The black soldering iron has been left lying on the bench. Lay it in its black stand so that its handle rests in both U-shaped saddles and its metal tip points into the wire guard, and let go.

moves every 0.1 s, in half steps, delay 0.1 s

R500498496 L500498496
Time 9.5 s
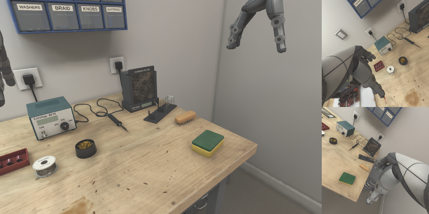C524 R558511369500600500439500579104t509490633i525612635m507613635r489613631e658483350 L432521324500600500561500421104t509510633i525388635m506387635r489387631e414504227

Ri499500500m500498500
Ri497500500m499479498r500489501
Ri494500500m498453484r499455493
Ri493500499m500441458r499437468
Rm501458454r500446443
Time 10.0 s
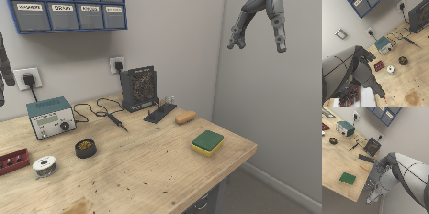C524 R558511369500600500439500579082t509490633i519612635m505565618r488568623e658483350 L432521324500600500561500421104t509510633i525388635m506387635r489387631e414504227

Rm502482467r501475449
Rm501496486r501494476
Rm500499493r501499493
Rt500502501i499498501m500500495r501500497
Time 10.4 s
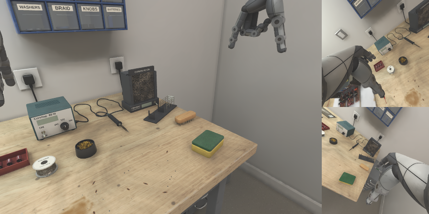C524 R558511369500600500439500579074t509490633i517612634m507547583r489542574e658483350 L432521324500600500561500421104t509510633i525388635m506387635r489387631e414504227

R484506505500506502500t501506501i499491502
R459520513502512506500t501509501i499487502r500501498
R432536524501520510500t501510500i500486500
R416544529501528512500i500490499
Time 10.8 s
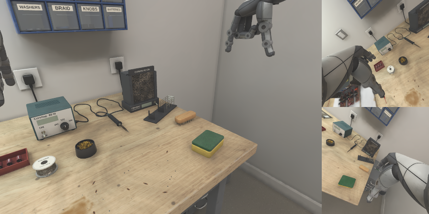C524 R551515372496600500446498584059t510498635i516599636m507547581r489543571e650489356 L432521324500600500561500421104t509510633i525388635m506387635r489387631e414504227

R408546530501534514500i501492500
R406546530503536516500t500502498i500492500
R408546530503536516500t501505500
R412546528503536516500t502509500i500496500
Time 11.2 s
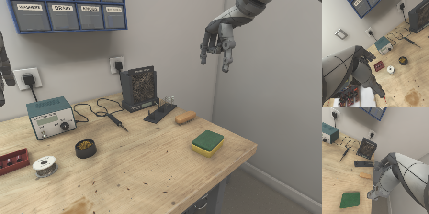C524 R529526380485599502472493596047t511505634i516588635m507547581r489543571e630500365 L432521324500600500561500421104t509510633i525388635m506387635r489387631e414504227

R414544529503536516500t502510500i500496500e403554520
R416544529503536516500t502511500i500496500e403554512
R416544527503536516500t500508500i501489499m500500498r500500499e405536508
R418544527503538516500t500499500i500499500m500500499r500500501e409514506
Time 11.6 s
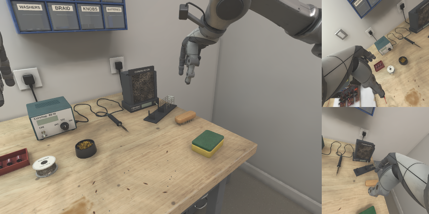C524 R510536387476597508498491600031t513517634i517580635m507547580r489543571e610509368 L432521324500600500561500421104t509510633i525388635m506387635r489387631e414504227

R418544527503538516500t500500501r500500501e413492506
R418544527503536518500t500503500i500498500r500501500e414476504
R418544527503536518500t501503500i500501500m500500501r500500499e408472500
R418546529501536516500e402478494
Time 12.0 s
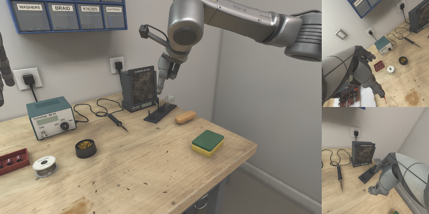C524 R492546393468593517525491596030t513518634i517582635m507547580r489544571e591506369 L432521324500600500561500421104t509510633i525388635m506387635r489387631e414504227

R416548531501536516500e393488485
R414552531501538516500r500500501e387490477
R414554531503536516500i500501500e380500466
R414556531503536516500e381502456
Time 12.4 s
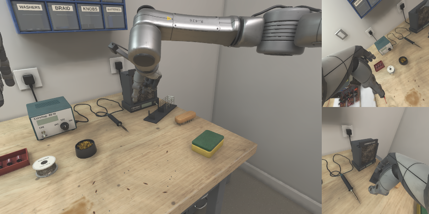C524 R474557400464589526550495586032t513518634i516584635m507547580r489543572e569503365 L432521324500600500561500421104t509510633i525388635m506387635r489387631e414504227

R416560529501534516500e379512444
R420564527501530514500e372514430
R434558524501522510500e388510427
R451546519504510506500e412514434
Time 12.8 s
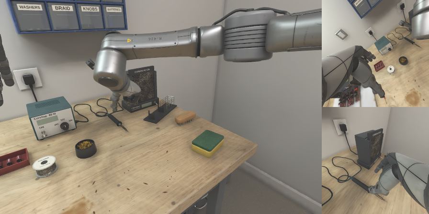C524 R457570406462586533566500575032t513518634i516584635m507547580r489544572e544505352 L431521324500600500561500421104t509510633i525388635m506387635r489387631e414503227

R473530512
hold
R504500500500500502500
hold
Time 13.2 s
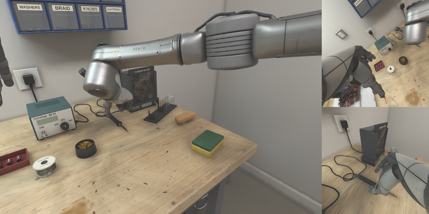C524 R455572407462586534566500575032t513518634i516584635m507547580r489544572e538507347 L432521324500600500561500421104t509510633i525388635m506387635r489387631e414504227

hold
hold
hold
R506496498
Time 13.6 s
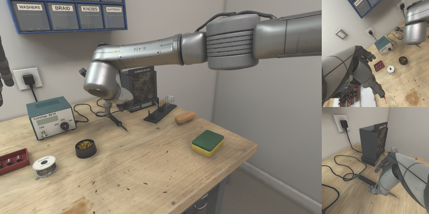C524 R454573407462586534566500575032t513518634i516584635m507547580r489544572e538507347 L432521324500600500561500421104t509510633i525388635m506387635r489387631e414504227

hold
hold
hold
R502514502t500502500i500498500
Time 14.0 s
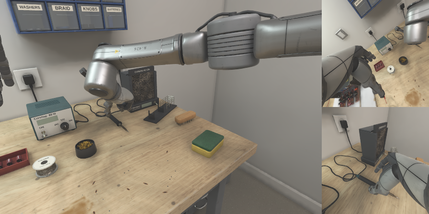C524 R455573407461586534566500575032t513518634i516584635m507547580r489544572e538507347 L432521324500600500561500421104t509510633i525388635m506387635r489387631e414504227

R500530504t501504500i500495500
R498538506
R498536504t501504500i500495500e462516461
R502530502t501503500i500495500
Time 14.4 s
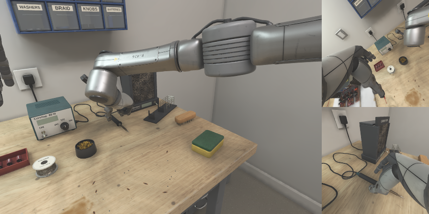C524 R454580409462586534566500575026t514522634i517579635m507547580r489544572e534510343 L432521324500600500561500421104t509510633i525388635m506387635r489387631e414504227

R502518500t501503500
R504512498t501503500i500495500
R506504498t501503500i500495500
R506504498t501504500
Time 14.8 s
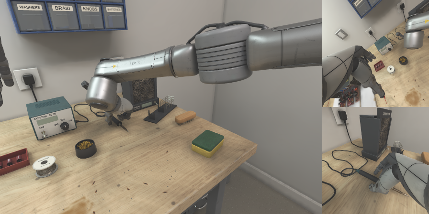C524 R453583409461586534566500575020t514524634i517573635m507547580r489544572e532511340 L432521323500600500561500421104t509510633i525388635m506387635r489387631e414504227

Ri500495500
Rt501504500i500495500
R506506500t501504500i500495500
Rt501505500i500495500
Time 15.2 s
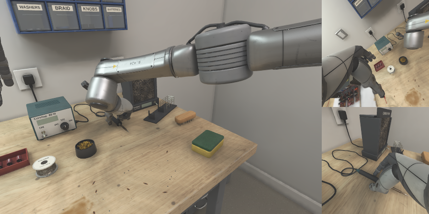C524 R453583409461586534566500575016t514526634i517568636m507547580r489544572e531511340 L432521323500600500561500421104t509510633i525388635m506387635r489387631e414504227

R508508501i500495500
Rt501505500i500494500
R508506501t501506500i500494500
Ri501494500
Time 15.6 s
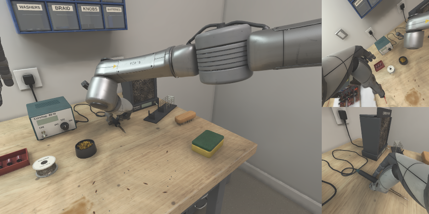C524 R453583409461586533566501575011t515527635i517561636m507547580r489544572e531511340 L432521323500600500561500421104t509510633i525388635m506387635r489387631e414504227

R508508501t501507500i501494500
R508506501t501505499i500499499
R508502501t502517496i502486495m500500499r500500498
R508490501t503530490i505473487m500500496r500500497
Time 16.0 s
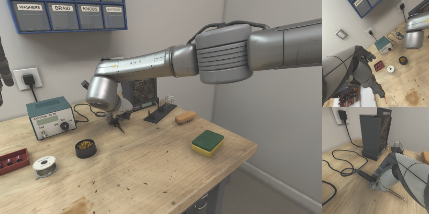C524 R453583409461586533566501575008t515528635i518558636m507547580r489544571e532511340 L432521324500600500561500421104t509510633i525388635m506387635r489387631e414504227

R508476501t505541483i507466479r500500497
R514454499t504537485i506471483m500500497r500500497
R520440499t503530490i504475488m500500497r500500497
R526442502t502522494i503480492m500500497r500500497
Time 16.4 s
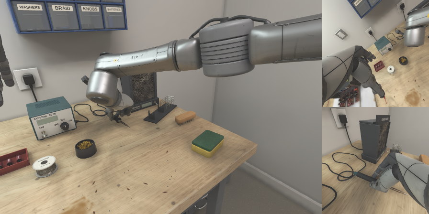C524 R455576410461586534566500575005t515531634i518558636m507547576r489544567e537507346 L432521324500600500561500421104t509510633i525388635m506387635r489387631e414503227

R526456504t503525492i504476489m500500497r500500497 L504498500
R518474503t503528491i504471486m500500497r500501497
Rt504531489i505468484m500500497r500501497
Rt504535486i507465481m500500497r500501497 L502498498
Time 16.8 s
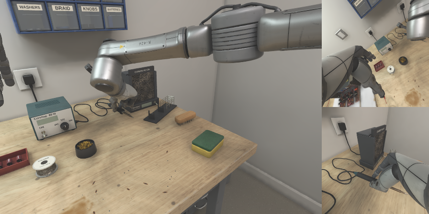C524 R458570410461586534566500575005t515531634i518558636m507547571r489545563e541503350 L432521324500600500561500421104t509510633i525388635m506387635r489387631e414504227

Rt505538484i508463479m500500497
Rt505538484m500501497r500501498
R506496498500498500500t505538484i508463479
R516486503504486498500t505538484m500501499r500502499
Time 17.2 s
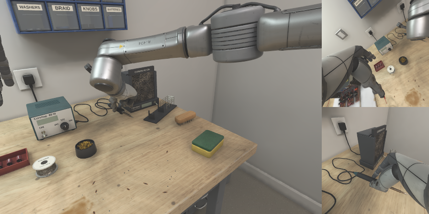C524 R458570410461586534565500576005t515531634i518558636m507548568r489546561e541503350 L432521324500600500561500421104t509510633i525388635m506387635r489387631e414503227

R526478508506474496500t505538484
R531474510508466495500t505538484
R531476510508464495500t505538484
R529478510508462495500t505538484
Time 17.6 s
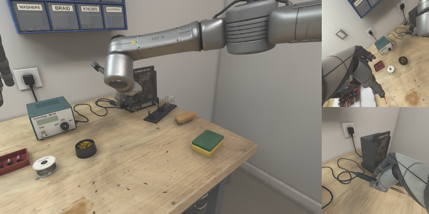C524 R463566412458586530547493588006t515531634i518557636m507548568r489547560e554498359 L432521324500600500561500421104t509510633i525388635m506387635r489387631e414504227

R528480508508462495500t505538484
R528484508510462495500t505538484
R528484508510462497500t505538484
R528486508510462499500t505538484
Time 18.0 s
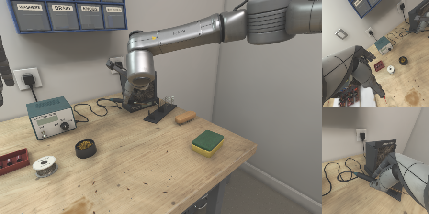C524 R469562414453585523517483597006t515531634i518557636m507548568r489547560e568494365 L432521324500600500561500421104t509510633i525388635m506387635r489387631e414504227

R528486508510462499500t505538484
R528488508512462499500t505538484
R527490510512462501500t505538484
R528494508510462501500t505538484
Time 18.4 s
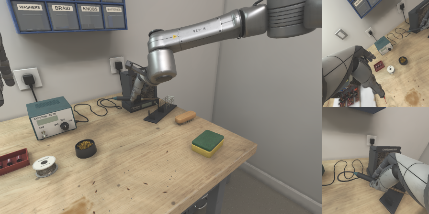C524 R474560416448584517490475596006t515531634i518557636m507548568r489547560e581491369 L432521324500600500561500421104t509510633i525388635m506387635r489387631e414504227

R528494508510462503500t505538484
R527496510510462503500t505538484
R527498510510462505500t505538484
R527498510510462505500t505538484
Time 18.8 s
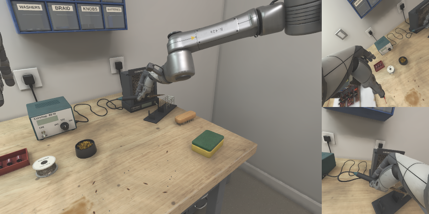C524 R478560417444583509468469589006t515531634i518557636m507548568r489547560e592490370 L432521324500600500561500421104t509510633i525388635m506387635r489387631e414504227

R529500510510462505500t505538484
R529502510510462505500t505538484
R527504510508460507500t505538484
R525504512508462507500t505538484
